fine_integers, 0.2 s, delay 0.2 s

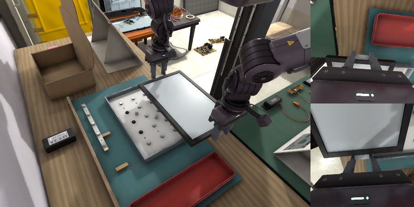R 364 7 76, 4 0 -100, 99 10 4, 39. L 323 371 81, 4 1 -100, 99 12 4, 39. Base. Camera 680 616 593, -31 -63 -71, -90 43 2
36371,694,7605,20859,23104,383,3931,32291,37077,8090,20717,23299,494,3931,0,0,0

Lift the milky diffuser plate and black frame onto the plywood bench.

29555,2385,7315,20700,23133,641,2967,25467,38808,7652,20659,23166,703,2969,0,1,2
